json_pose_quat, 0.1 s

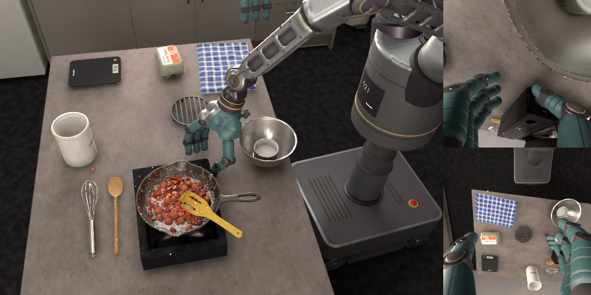R 619 -226 453, 0 0 -100, 0 100 0, 202, tips 0 -119 232, 37 116 235, 0 116 235, -37 116 235. L 848 106 47, 34 5 -94, -35 93 -8, 81, tips 0 54 232, 37 -55 234, 0 -55 235, -37 -55 235. Camera 1090 1096 1296, -19 -62 -76, -96 28 1
{"right": {"position": [0.619, -0.226, 0.453], "rotation": [0.000, 0.000, -1.000, 0.000], "gripper": 0.202, "thumb": [0.000, -0.119, 0.232], "index": [0.037, 0.116, 0.235], "middle": [0.000, 0.116, 0.235], "ring": [-0.037, 0.116, 0.235]}, "left": {"position": [0.848, 0.106, 0.047], "rotation": [0.177, -0.184, 0.967, -0.006], "gripper": 0.081, "thumb": [0.000, 0.054, 0.232], "index": [0.037, -0.055, 0.234], "middle": [0.000, -0.055, 0.235], "ring": [-0.037, -0.055, 0.235]}}

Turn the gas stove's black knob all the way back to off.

{"right": {"position": [0.620, -0.225, 0.453], "rotation": [0.000, 0.000, -1.000, 0.001]}, "left": {"position": [0.851, 0.116, 0.042], "rotation": [0.177, -0.176, 0.968, -0.014], "gripper": 0.101, "thumb": [0.000, 0.074, 0.233], "middle": [0.000, -0.056, 0.234]}}
